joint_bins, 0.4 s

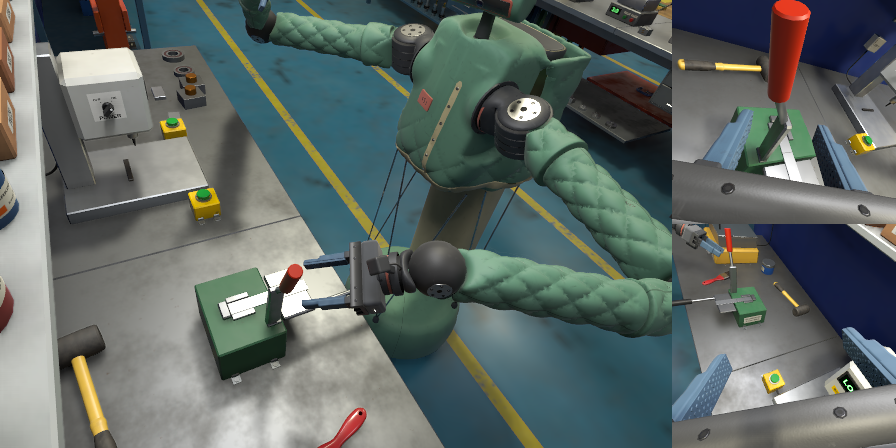R joints 77 52 -31 121 -88 76 -15, 668 -189 528, 53 70 -47, 83 -34 44, 110. L joints 64 83 -57 115 -85 30 12, 779 446 273, 77 -51 -38, -43 -86 27, 60. Torso joints 646. Camera 1015 829 851, -41 -59 -69, -87 48 11

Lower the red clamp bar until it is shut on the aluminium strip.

128 128 128 128 128 128 128 255 124 113 142 105 185 122 70 140 128
